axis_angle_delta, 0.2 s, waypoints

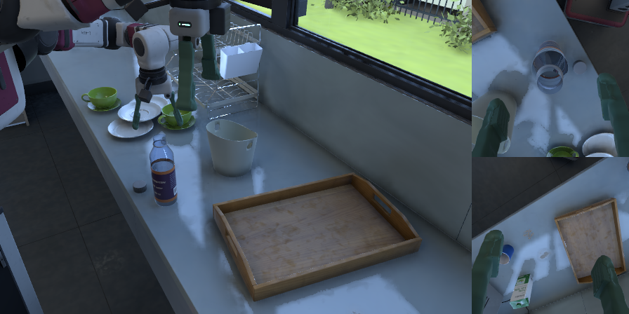R 527 12 537, 0 0 -100, 0 100 0, 100. L 285 343 265, -1 0 -100, -90 -43 0, 100. Camera 727 -534 794, -21 81 -55, 97 26 1

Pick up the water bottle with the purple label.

right position: 0.0 0.0 0.0
left position: 0.0 0.0 -3.5; rotation: -0.94 -0.24 -0.22 0.5; gripper: 5.2
